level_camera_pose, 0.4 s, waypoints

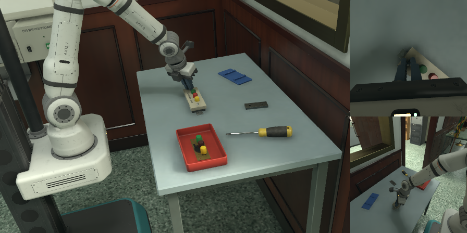R -18 613 1242, 23 92 31, 80 0 -59, 8. Base. Camera 1414, -6 51 86, 99 12 0
R495653560523592531580500441008 B500500500

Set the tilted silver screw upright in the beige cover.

R496648561520594527581500441000
